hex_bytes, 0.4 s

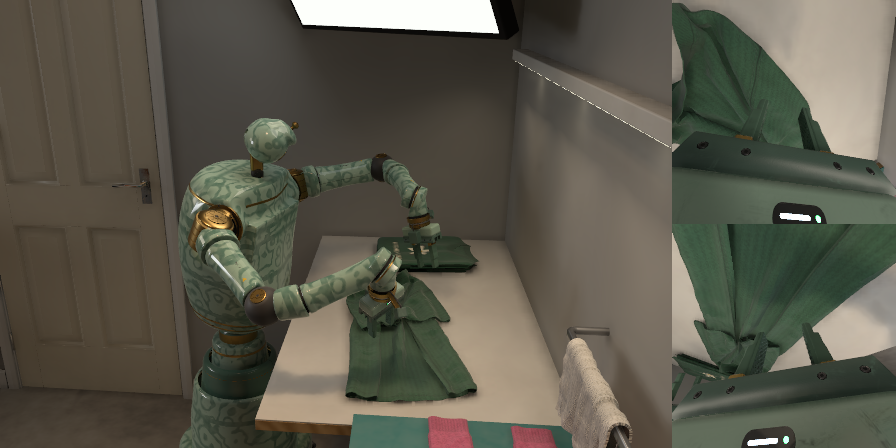R 106 769 1423, 2 93 37, -75 26 -60, 49. L 272 753 1786, 21 97 -12, 70 -24 -67, 44. Base. Camera 1708, 0 33 94, 100 1 0

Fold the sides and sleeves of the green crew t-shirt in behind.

72C7BC8E08BE7955EF94777189F8E38278939F19A0800800800
